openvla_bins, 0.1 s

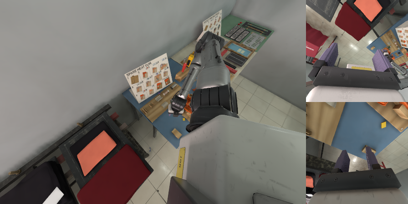R 151 83 749, 0 46 89, 100 8 -4, 45. L -314 180 128, 0 46 89, 26 -86 44, 94. Base. Head -75 63. Camera 1717, 0 -46 -89

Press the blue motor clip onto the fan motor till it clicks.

128 128 128 128 128 128 122 128 128 128 128 128 128 255 125 130 141 128 128
